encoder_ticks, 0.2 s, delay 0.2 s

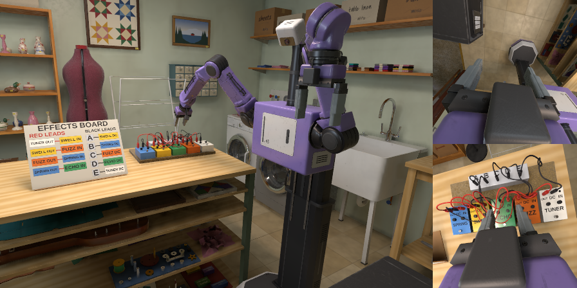R joints 147 13 -71 107 39 -22 7, 237 -745 1069, -2 -57 -82, -100 3 -1, 48. L joints 170 -20 -47 93 59 -115 -6, 383 394 1304, 0 0 -100, 0 -100 0, 94. Torso joints 774. Base. Camera 947 855 1413, -50 -82 -26, -86 51 3
3718,2198,1238,3270,2493,1794,2131,48,3980,1822,1517,3108,2723,737,1975,94,774,0,0,2048

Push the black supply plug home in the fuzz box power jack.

3709,2094,1251,3328,2505,1748,2191,48,3980,1821,1518,3108,2723,736,1976,94,774,0,0,2048
